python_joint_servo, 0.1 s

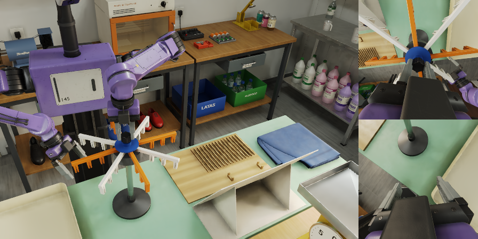R joints 124 46 45 140 50 41 -136, 390 -61 130, 35 44 -83, 78 -62 -1, 94. L joints 131 25 65 81 -16 -112 74, 524 114 353, 0 0 -100, -19 -98 0, 31. Torso joints 825. Base. Camera 1311 -13 1006, -74 29 -60, 34 94 3
right.servo_j([2.170, 0.809, 0.792, 2.446, 0.872, 0.717, -2.375])
right.gripper.move(0.094)
left.servo_j([2.292, 0.442, 1.138, 1.410, -0.286, -1.963, 1.287])
left.gripper.move(0.031)
torso.move(0.825)
base.move(0.000, 0.000, 0.000)

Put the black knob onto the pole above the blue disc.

right.servo_j([2.171, 0.808, 0.792, 2.445, 0.877, 0.716, -2.378])
left.servo_j([2.176, 0.480, 1.302, 1.412, -0.346, -2.077, 0.791])
left.gripper.move(0.000)
